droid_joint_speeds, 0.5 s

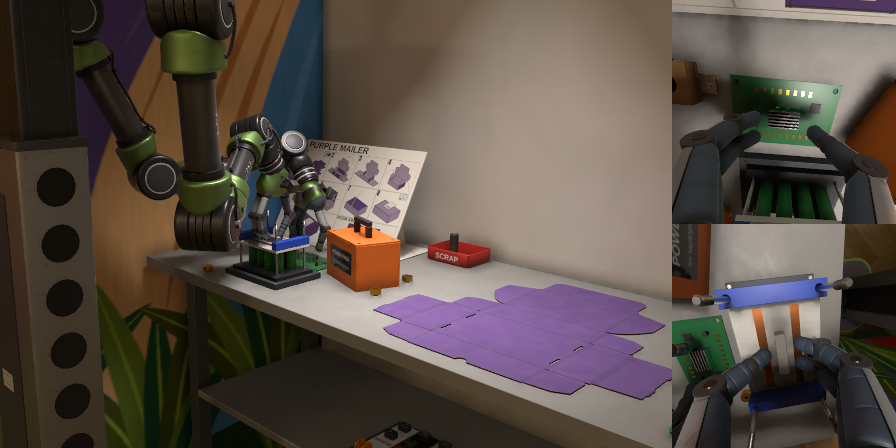R joints -38 2 116 -22 -91 -148, 421 -1 902, -11 -3 -99, -99 2 11, 25, tips 0 -22 146, 12 20 146, -12 20 146. L joints -14 19 84 38 -91 110, 563 28 850, -1 0 -100, 1 -100 0, 50, tips 0 34 146, 12 -33 147, -12 -33 147. Torso joints 633. Base. Camera -584 -1236 1285, 68 70 -22, 72 -70 1

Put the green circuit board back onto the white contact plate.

[0.31, 0.18, 0.13, 0.03, -0.24, -0.15, 0.77, 0.000, 0.004, -0.002, 0.000, 0.000, 0.000, 0.000, 0.000, 0.000, 0.00, -0.01, -0.10, 0.00, 0.10, -0.10, 0.70, 0.000, -0.013, -0.002, 0.000, 0.010, -0.002, 0.000, 0.009, -0.002, 0.000, 0.000, 0.000, 0.000]
